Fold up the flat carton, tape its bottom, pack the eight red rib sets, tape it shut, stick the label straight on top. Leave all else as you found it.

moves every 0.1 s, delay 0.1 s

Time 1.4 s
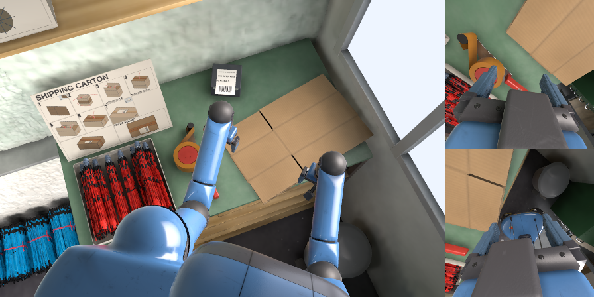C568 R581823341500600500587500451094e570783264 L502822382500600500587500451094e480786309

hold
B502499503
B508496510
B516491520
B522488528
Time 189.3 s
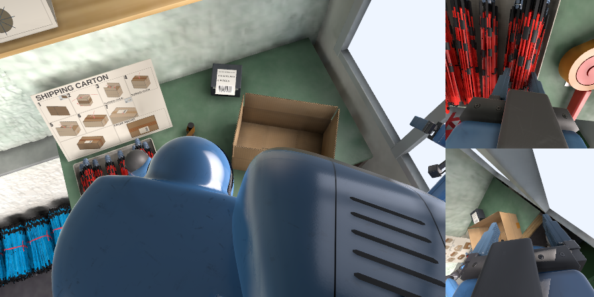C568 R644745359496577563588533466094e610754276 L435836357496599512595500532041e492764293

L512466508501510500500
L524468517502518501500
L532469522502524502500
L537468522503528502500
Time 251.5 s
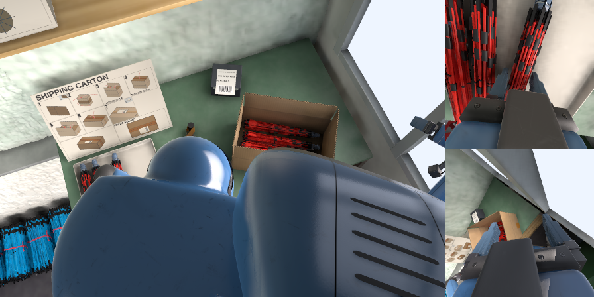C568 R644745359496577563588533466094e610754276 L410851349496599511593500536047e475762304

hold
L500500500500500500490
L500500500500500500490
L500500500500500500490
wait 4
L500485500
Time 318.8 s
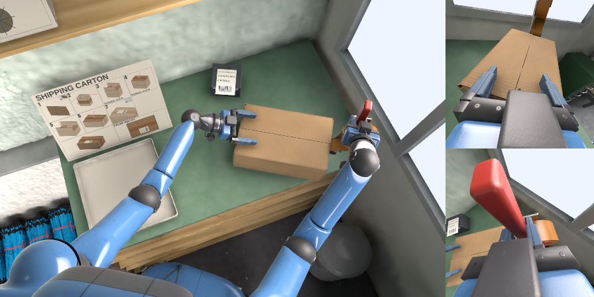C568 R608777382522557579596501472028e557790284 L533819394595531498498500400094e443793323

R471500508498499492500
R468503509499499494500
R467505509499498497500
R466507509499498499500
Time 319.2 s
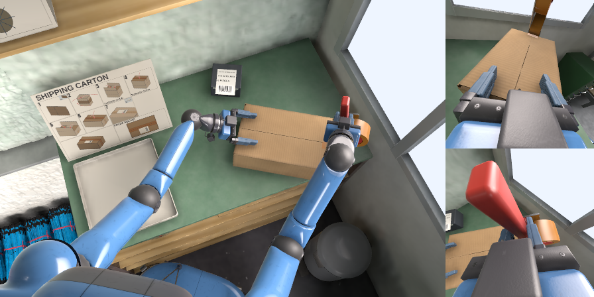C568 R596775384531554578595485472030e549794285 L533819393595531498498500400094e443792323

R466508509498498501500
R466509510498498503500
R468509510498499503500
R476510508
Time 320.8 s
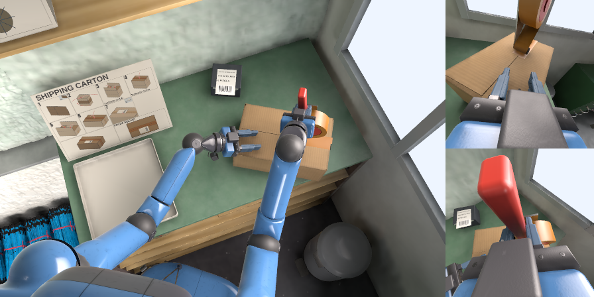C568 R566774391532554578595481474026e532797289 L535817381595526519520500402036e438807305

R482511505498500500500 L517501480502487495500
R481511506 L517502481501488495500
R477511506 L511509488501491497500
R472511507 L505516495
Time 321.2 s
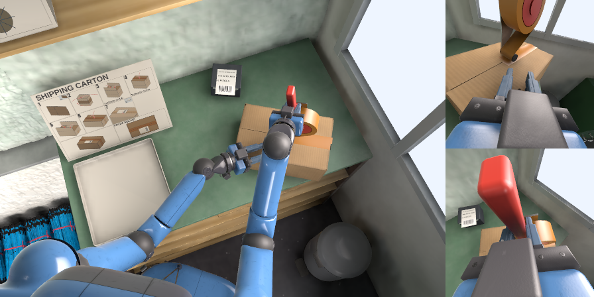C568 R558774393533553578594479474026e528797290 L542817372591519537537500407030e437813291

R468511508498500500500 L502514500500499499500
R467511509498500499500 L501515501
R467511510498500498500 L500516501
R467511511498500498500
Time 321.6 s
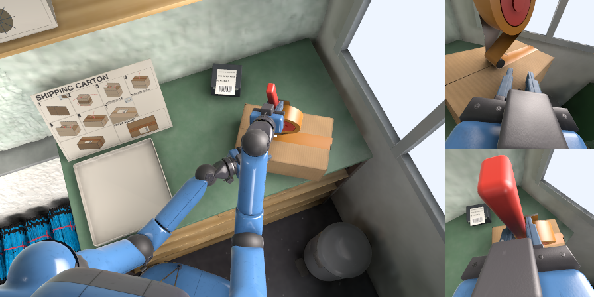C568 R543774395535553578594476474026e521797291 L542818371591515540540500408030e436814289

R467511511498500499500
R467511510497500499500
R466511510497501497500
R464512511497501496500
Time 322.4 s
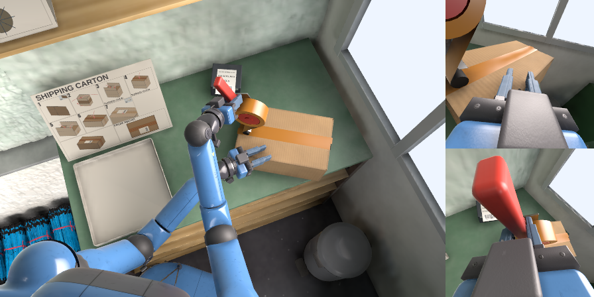C568 R511777402549547573585454474027e501792294 L542818371591514540540500408030e436814289

R467515510497501491500
R472515509497500492500
R474515508496500492500
R475516508496500491500
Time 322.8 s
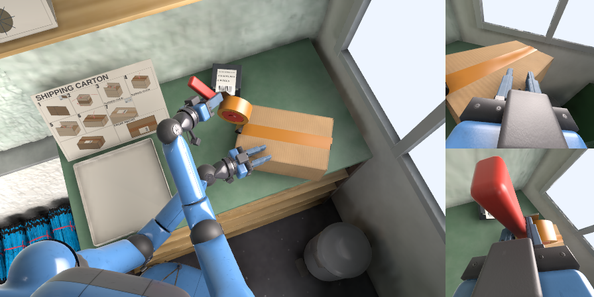C568 R497781406557542570575439475026e492787296 L542818371591514540540500408030e436814289

R479514508494499484500
R481518507491497480500
R482519507490497480500
R484519507491497482500
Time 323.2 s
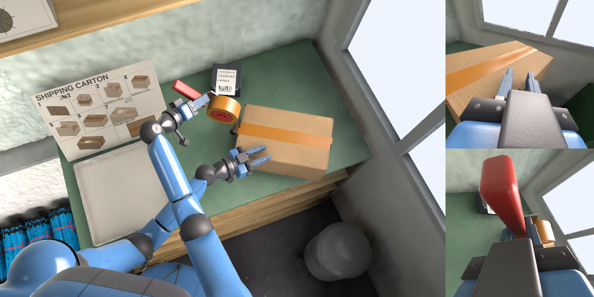C568 R487789408565535568559420484026e484781298 L542818371591514540540500408030e436814289

R490515505495498489500
R498512502498499496500
R505504501
R509497500
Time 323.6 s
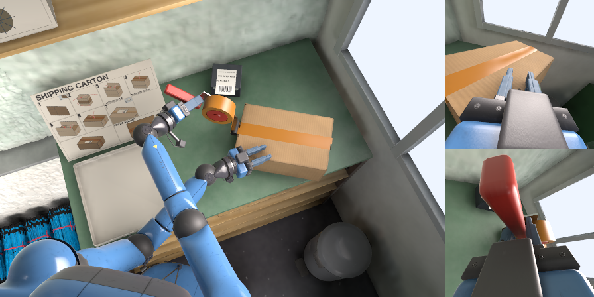C568 R483795410568530567548413491026e480775300 L542818372591514540540500408030e436814289

R511492499
R513491499
R511495500
hold
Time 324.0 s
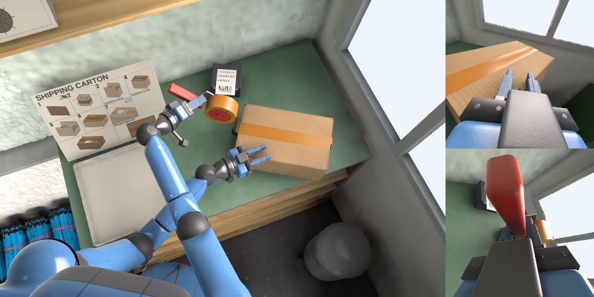C568 R486791409567531567550414491028e482779298 L542818372591514540540500408030e436814289

hold
hold
R505509501
R504516501
R504519501
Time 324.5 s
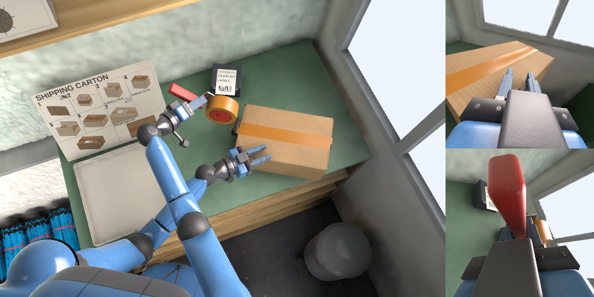C568 R486794409567531567550414491028e483779298 L542818372591514540540500408030e436814289

R504518501
R504518501
R505515501499500498500
R512504499501500505500
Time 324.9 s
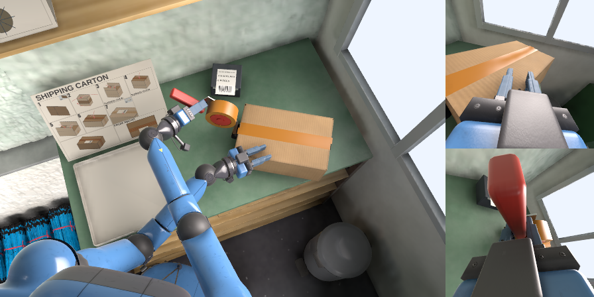C568 R486801409567531567550414491028e483779298 L542818372591514540540500408030e436814289

R519492496504501513500
R523486495505501517500
R522486495505500516500
R514492498503500508500
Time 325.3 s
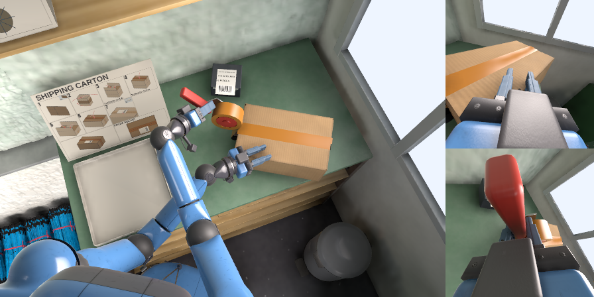C568 R493798407559542569568428485028e488787295 L542818372591514540540500408029e436814289

R506498501501500501500
hold
hold
R497496502500500500500 L501515499498501504504
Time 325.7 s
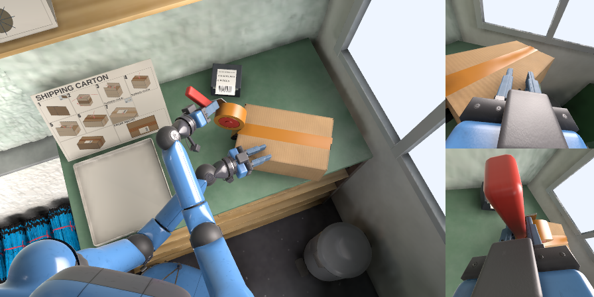C568 R495797406556543570572433484027e491790293 L542818372591514540540500408030e436814289

R492490503500500503500 L501513499
R493479503501500507500 L498503499
R497470502502500510500 L494493499
R501462500502500511500 L482488495
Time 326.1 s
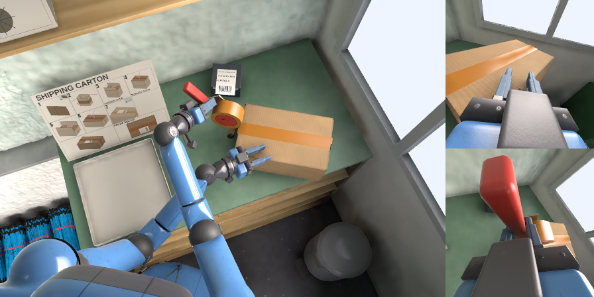C568 R493790407552547571578439483026e490788295 L542818371591517539540500408034e436814289

R502463497503501512500 L471488489
R500477493503505515500 L470491490
R497494490503509518500 L476491495
R498504491503512520500 L479492499
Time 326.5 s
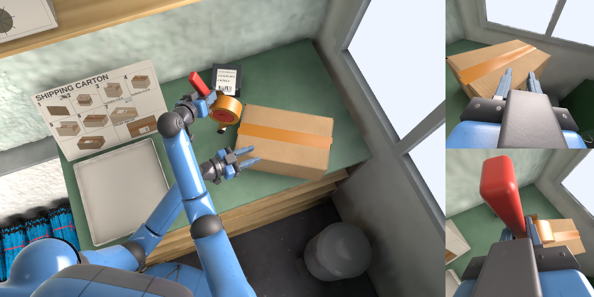C568 R493779406545554571587456478026e491784298 L532814369590518539540500408034e430817284

R501509493502512521500 L480494501
R503512495502512521500 L480495501501501500500
R505513496502512521500 L480495499
R506515497502512520500 L480496498
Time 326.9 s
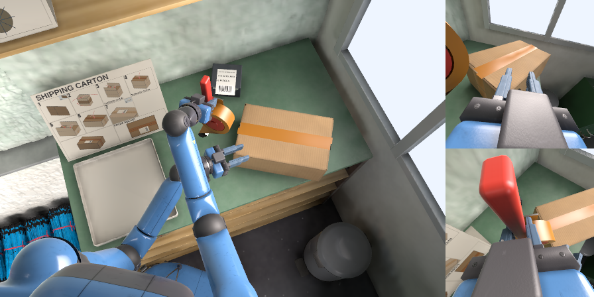C568 R493783403536567565590492458026e493784299 L521811369591518538539501408034e426818281

R508517498502513520500 L481497499
R509518499502513521500 L481499499
R510517499502513520500 L481499499
R509517498502513520500 L480498499
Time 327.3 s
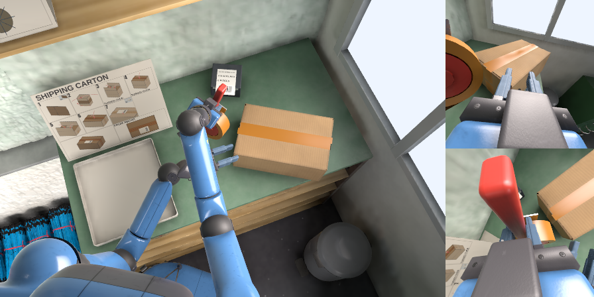C568 R496790403527574562580519443026e498786299 L513810368591518538539501408034e422819278

R509517496501513520500 L480498498499501500500
R509516495501514520500 L480499498
R508515494501515520500 L480499499
R508515491500515520500 L480499499
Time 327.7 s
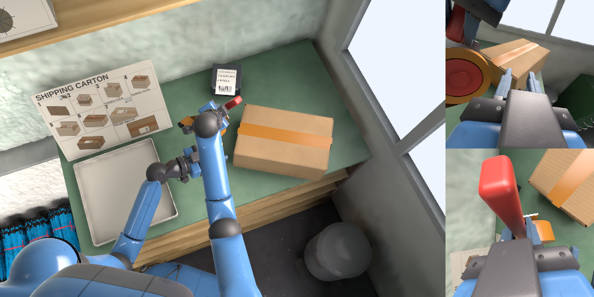C568 R500798402515579560556543429026e504789297 L504809368591518537538500408034e419819276

R507513490500515519500 L480499498
R505512488500516519500 L479499498
R503512486500516519500 L478499498
R502512484499516519500 L477499498
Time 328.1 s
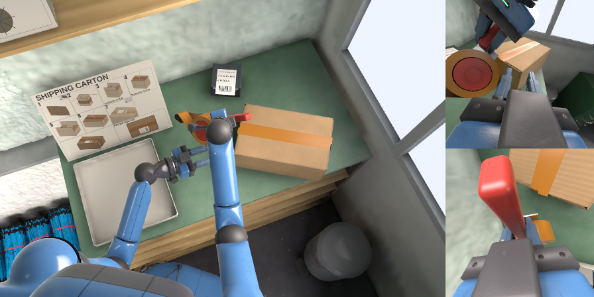C568 R504806397504581558518556419026e509794293 L494809368591518537538500408034e417820273

R500511482499517519500 L477499498
R497510479499517518500 L476498498
R494510476499517518500 L474498498
R491511474499517518500 L473498498
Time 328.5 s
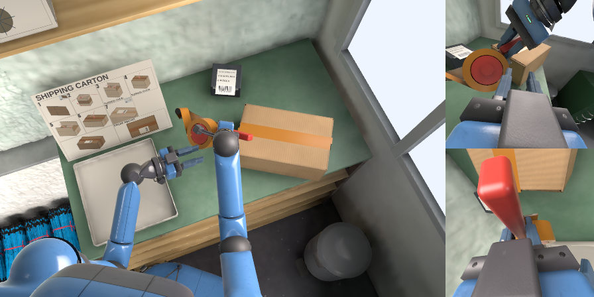C568 R503811388496582557480555419026e511801286 L483808367591518537538500408034e415820270

R488512473498517519500 L473498497500499500500
R485513472498517519500 L473498497
R483515473498517519500 L472498497
R482518476499516520500 L473497497
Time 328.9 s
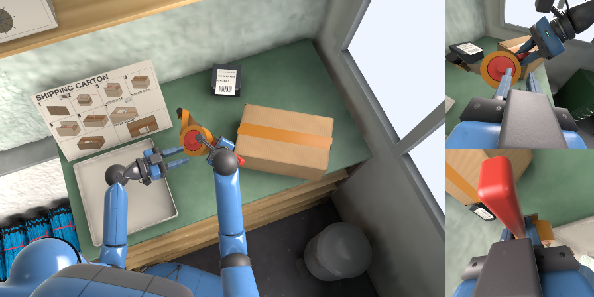C568 R497818376488581557445543428026e512808275 L471808366591518538539500408034e414820268

R481519479499515520500 L475498498
R483521483499514521500 L477498498
R484522487500513522500 L479498498500499500500
R486523490500512522500 L481499498
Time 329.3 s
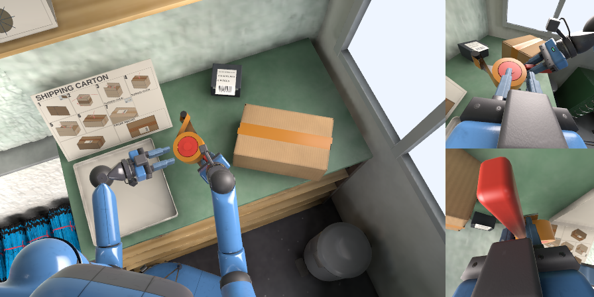C568 R489827368477576560420520444026e512814262 L459807366591518538539500408034e414820267

R487521492500511520500 L483499498
R493512495501507513500 L490499498
R498502498501502505500 L497500499
hold
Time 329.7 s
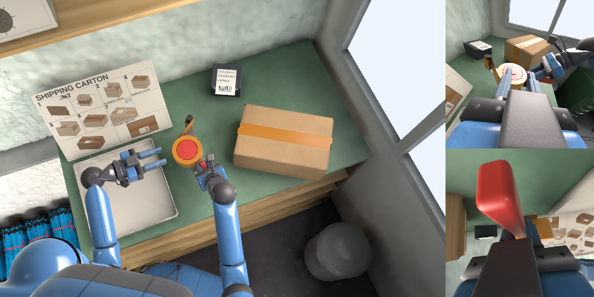C568 R485835365468570564410500456026e513817252 L453807365590518539540500408034e414820267

R500498500
hold
R500499500501500501500
R499506500499500500500
R498518502495499499500
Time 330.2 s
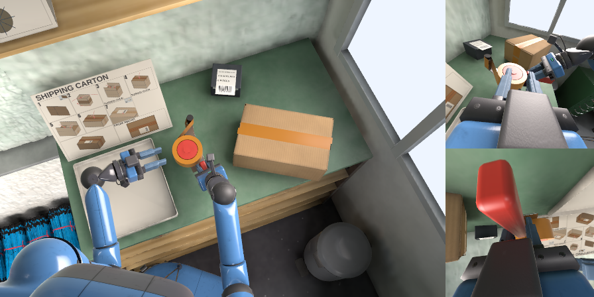C568 R485835366468570564410500456026e513817252 L453807365590518539540500408034e414820267

R498525502493499498500
R499524502494499499500
R499519501497499500500
R500516498
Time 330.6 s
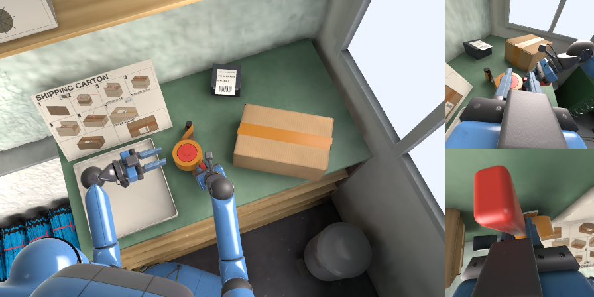C568 R484845367470576557411498455026e513816256 L453807365590518539540500408034e414820267

R500513497
R500506498498500499500
hold
hold
